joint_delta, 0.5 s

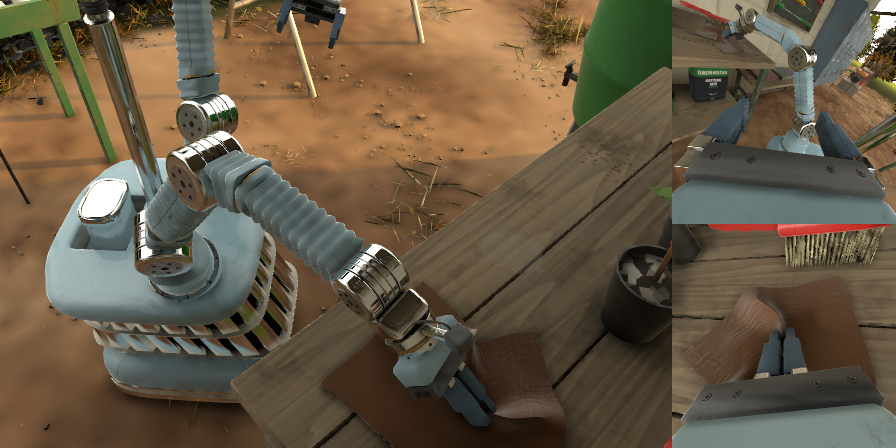R joints -12 24 -58 67 18 37 164, 614 -596 823, 66 -39 -64, -51 -86 0, 8. L joints -28 -11 -22 105 55 90 102, 328 105 955, -12 -98 -18, -97 8 25, 94. Torso joints 222. Camera 454 -933 1522, -5 68 -73, 100 6 0

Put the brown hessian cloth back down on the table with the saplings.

R519509506491511496497498 L500501500499500500501500
